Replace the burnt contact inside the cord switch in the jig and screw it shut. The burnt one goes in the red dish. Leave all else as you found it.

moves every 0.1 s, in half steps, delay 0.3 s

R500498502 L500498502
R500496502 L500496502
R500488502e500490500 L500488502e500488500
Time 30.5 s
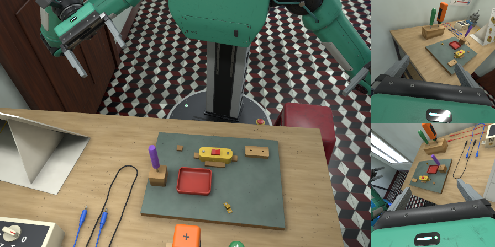C550 R446606394553551432416540464110e379647481 L596620362428539443436494577110e652673447

R500476502e500478500 L500476502e500476500
R500464504e500466500 L500464504e500466500
R500456504e500460498 L500456504e502460496
R500448502e500454492 L500448502e504452492
R500450502e500456494 L500450502e504452494
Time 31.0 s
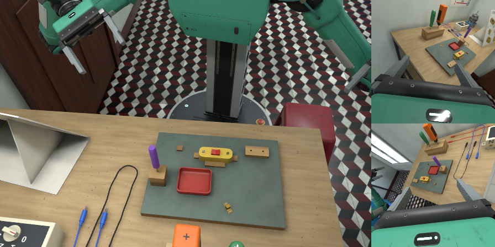C550 R446602394553551432416540464110e379644481 L596616362428539443436494577110e652670446

R500456502e500458498 L500456502e502456498
R500460502e500462500 L500458502e500460498
R498462502e502462502 L500460502e498462500
R500460502e502462502 L500460502e498460500
R500456502e500460500 L500458502e500458500
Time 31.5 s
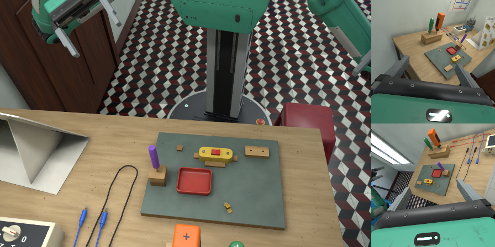C550 R446590394553551432415540464110e379632480 L596604362428539443436494577110e653658446

R500456504e500458498 L500456502e502456498
R500456504e500460498 L500456502e502458498
R500460502e500462500 L500458502e500460500
R500460502e502462500 L500460502e498460500
R500458502e500460500 L500456504e500458500
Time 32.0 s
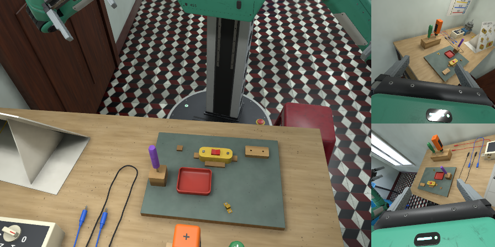C550 R446579394553551432415540464110e379621480 L596592362428539443436494577110e653647446

R500456502e500458498 L500454504e500458498
R500458504e500460500 L500458502e500458500
R500458504e500460500 L500460502e500460500
R500460502e500462500 L500460502e500460500
R500462502e502464502 L500462502e498462502
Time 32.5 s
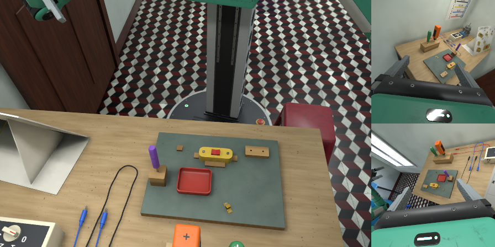C550 R446567394553551432415540464110e379610480 L596581362428539443436494577110e653635445

R500470502e502468508 L500470502e494466508
R500480504e502480506 L500480504e496478506
hold
hold
hold
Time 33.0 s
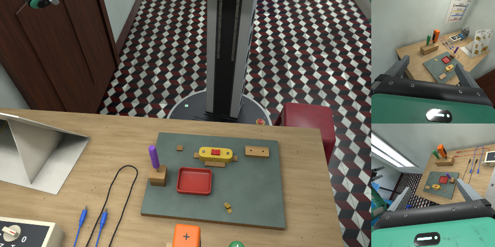C550 R446558394553551432416540464110e379599481 L596572362428539443436494577110e652625446

hold
hold
R510510488504492508494 L490514502500506496496
R524526468510484520482 L476532500500512494488
R539544444516474530500 L464554494502518490500
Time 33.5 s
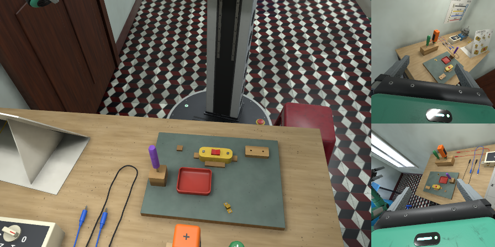C550 R446558394553551432416540464110e379598481 L596572362428539443436494577110e652624447

R549556430520466540487 L456570494502524486491
R555560425522462544500 L448580496502528484500
R557562423522462546487 L446584497502530484491
R555562422522462548500 L446586498502532482500
R553560424524462548487e565430391 L446586496502532482491e496496472
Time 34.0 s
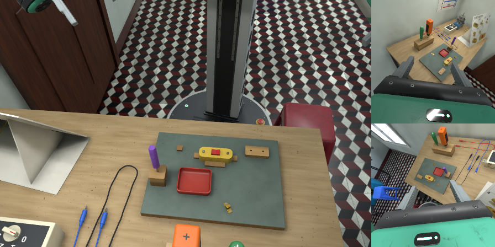C550 R455569380550572452417524450079e384593463 L587585361423547456449498586089e652625447

R551560422524462546500e565406401 L446586496502530482500e492498466
R545560422522460546487e575402407 L444586496502530482491e490496460
R539564430522462546500e589412415 L444586495502532482500e486496454
R533570440520466542500e595434429 L446584497504530484491e478500452
R522576458510478526500 L450584498502530484500e470504452
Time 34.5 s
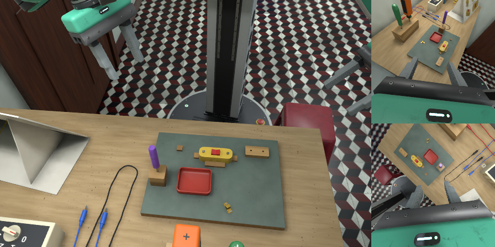C550 R470587358523596486435505424044e401576433 L572610359423560480477502597063e651624442

R512582478 L452582498502528484495e466508452
R502588494 L456576498502524484500e466510460
R500586500 L466570500500518488500e468510472
R502572502 L482558500500510494500e478512490
R502556504500500500500 L494544500e486512502
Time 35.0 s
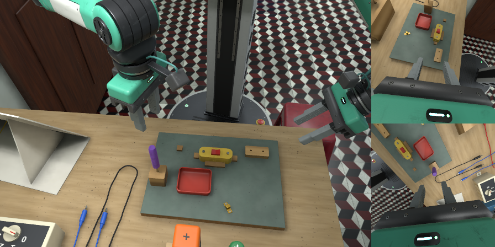C550 R477608345500600500451500413040e419565418 L558634357430572503505500600048e645625430

R502528504 L500522502
R500506504
L498498502
hold
R498498502
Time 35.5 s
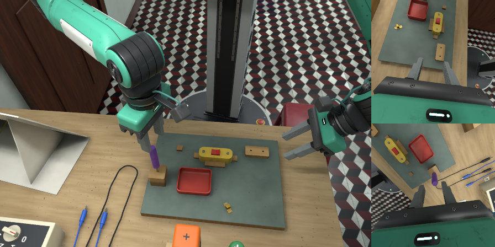C550 R477623345500600500451500413040e420574419 L554646357434574508512500599048e640627428

hold
R498496504 L500496504
hold
L498496504
hold
hold
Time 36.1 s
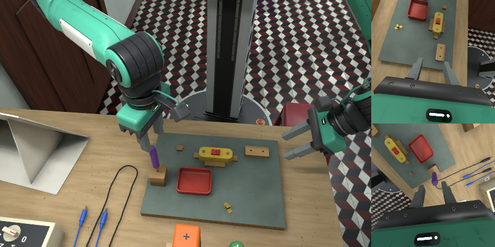C550 R477623345500600500451500413040e420574419 L554646357434575508512500599048e640627428

hold
R496516500502500500500
R494536498502498500494
R494552498502498500500
R496556502500500500497
R498552504500500500500
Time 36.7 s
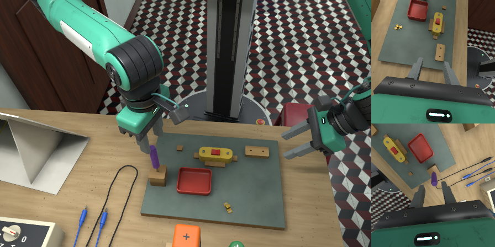C550 R476624345500600501451501413040e420574419 L554646357434575508512500599048e640627428

R498544504500500500496
R500526504
R500510504500500500474
hold
hold
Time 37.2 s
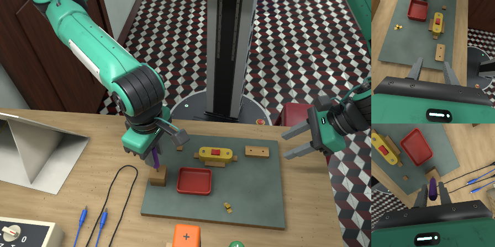C550 R476639345500600502452502412027e422581420 L554646357434575508512500599048e640627428

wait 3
R498480502
R498458502
R500444502
R504442506
R524454518498500500500
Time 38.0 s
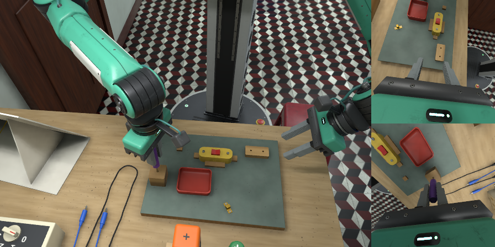C550 R476639345500600502452502412016e422581420 L554646357434575508512500599048e640627428

R550470530
R570484543498502500500
R578494549498502500500
R564504541
R542508526
